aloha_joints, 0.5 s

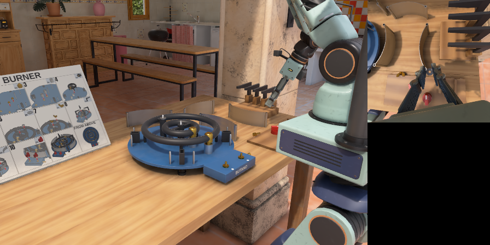R joints -3 39 -59 128 80 58 45, 401 -219 108, 40 17 -90, 41 -91 1, 21. Torso joints 378. Base. Camera -341 820 462, 73 -59 -34, -63 -78 0
[-0.058, 0.673, -1.021, 2.233, 1.393, 1.004, 0.794, 0.15, 0.378, 0.000, 0.000, 0.000]

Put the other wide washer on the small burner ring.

[-0.410, 0.518, -0.997, 2.307, 1.287, 0.920, 0.820, 0.14, 0.378, 0.000, 0.000, 0.000]
